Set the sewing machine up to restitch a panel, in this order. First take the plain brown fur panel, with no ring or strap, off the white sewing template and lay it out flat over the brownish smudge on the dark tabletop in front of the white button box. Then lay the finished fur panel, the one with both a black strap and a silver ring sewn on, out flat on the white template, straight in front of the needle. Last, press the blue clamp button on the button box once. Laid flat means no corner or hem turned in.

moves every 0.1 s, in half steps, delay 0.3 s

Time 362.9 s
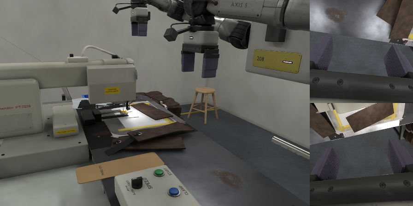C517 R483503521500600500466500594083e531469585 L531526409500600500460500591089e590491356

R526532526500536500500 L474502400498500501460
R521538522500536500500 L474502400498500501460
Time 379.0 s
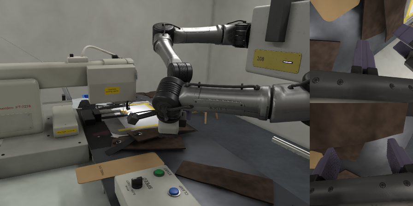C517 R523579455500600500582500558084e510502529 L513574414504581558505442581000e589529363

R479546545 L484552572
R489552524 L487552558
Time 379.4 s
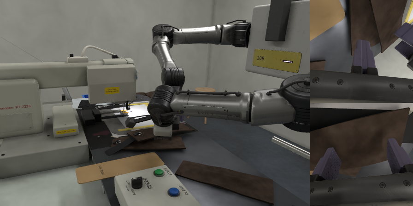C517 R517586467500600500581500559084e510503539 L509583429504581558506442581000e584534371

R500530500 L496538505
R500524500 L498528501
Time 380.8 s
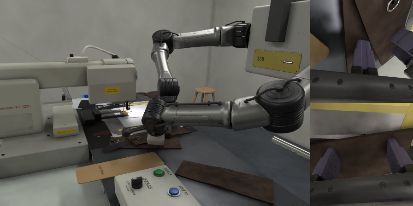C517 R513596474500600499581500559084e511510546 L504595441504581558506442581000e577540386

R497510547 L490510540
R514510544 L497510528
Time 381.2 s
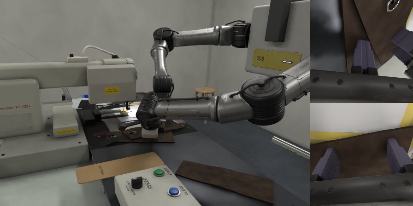C517 R508596485500600500580500559084e513507555 L499595452504581558506442581000e572540396

R551512546498500501500
R551512546498500504500
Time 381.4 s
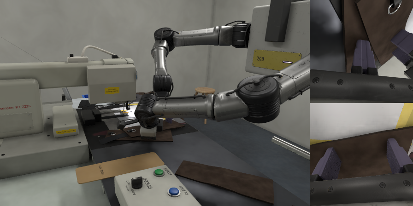C517 R509596489499600500581501559084e514507559 L498595455504581558506442581000e571540399

R544512539
R532508527
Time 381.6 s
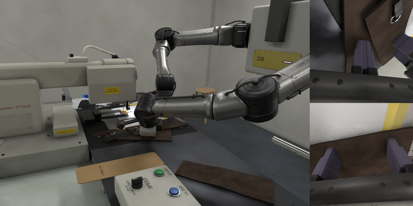C517 R513596493499600500580501559084e515507564 L498595456504581558506442581000e570540400

R519492514
R509478504e500482504
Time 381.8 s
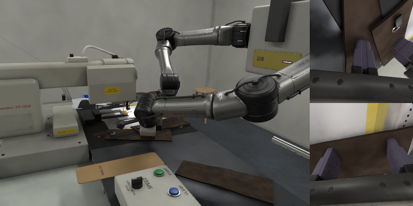C517 R517596498498600499580502559084e517508569 L498595456504581558506442581000e570540400

R495474482501500497500
R484478463502500496500
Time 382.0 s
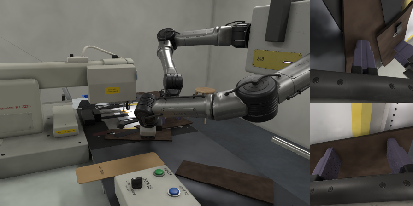C517 R520596500497600499580503559084e518508571 L498595456504581558506442581000e570540400

R479492452502500496500
R480504454
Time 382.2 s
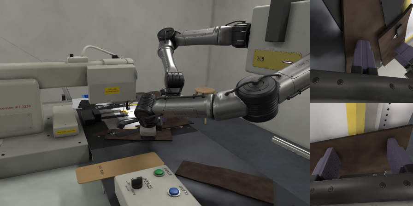C517 R521594501497600499580503559084e518506572 L498595456504581558506442581000e570540400

R489506471
hold
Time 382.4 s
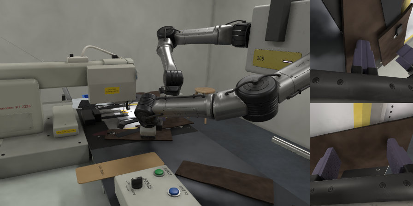C517 R519591497499600499580501559084e516505569 L498595456504581558506442581000e570539400

hold
hold
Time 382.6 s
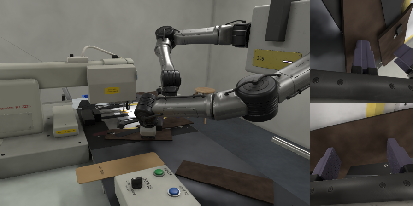C517 R517592492500600500580500559084e515505563 L498595456504581558506442581000e570539400

hold
hold
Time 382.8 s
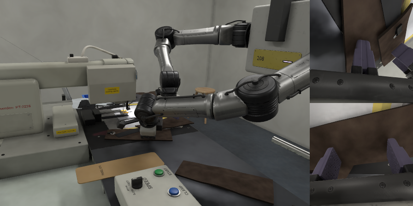C517 R516592491500600500581500559084e514506562 L498595456504581558506442581000e570539400

R504502502
hold
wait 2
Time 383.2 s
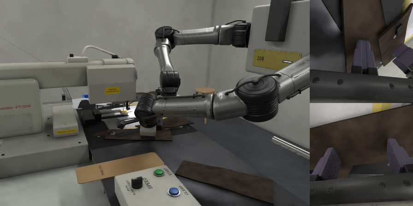C517 R516592491500600500580500559084e514505562 L498595456504581558506442581000e570539400

R501514497
R501526494500502500500
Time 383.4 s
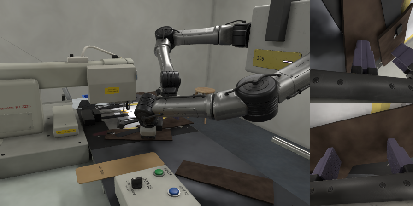C517 R517592491500600500580500559084e514506562 L498595456504581558506442581000e570539400

R504526495
R502518503
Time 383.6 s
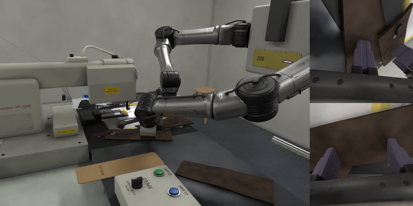C517 R516592491500600500580500559084e514506562 L498595456504581558506442581000e570539400

R495512525500506500500
R486512549500512500500
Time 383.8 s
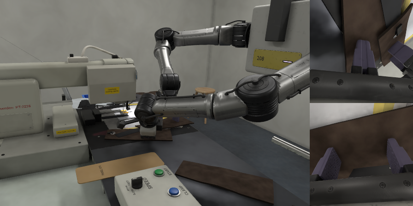C517 R516595490500600500581500559084e514507561 L498595456504581558506442581000e570539400

R480512570501516502500e518492555
R477512576501516502500
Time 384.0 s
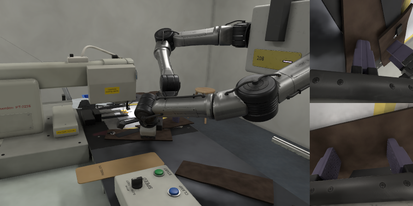C517 R516596490500600499581501558084e514508561 L498595456504581558506442581000e570539400

R476512577499516503500 L507510496
R473512581499514503500 L510510489
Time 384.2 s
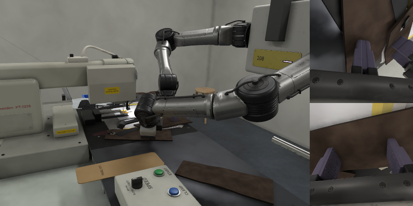C517 R514596496500600499584501554084e515508565 L498595456504581558506442581000e570539400

R472512579501512502500 L514510477
R473512577501510502500 L521510465
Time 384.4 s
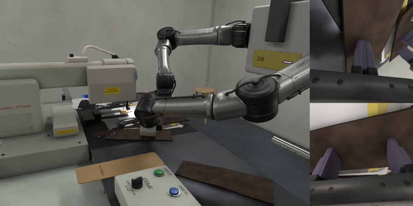C517 R511596503499600499587501549084e517506571 L498595456504581558506442581000e570540400

R473512572 L525510453
R473512569 L526510452
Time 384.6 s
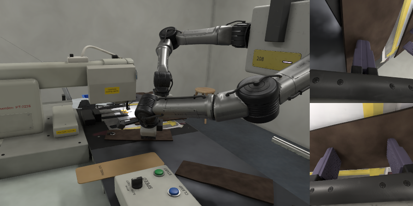C517 R508596511499600499590501544084e521506578 L498595455503581558506442581000e571540399

R473512565500502500500e530510540 L526510452
R473512558 L526510452
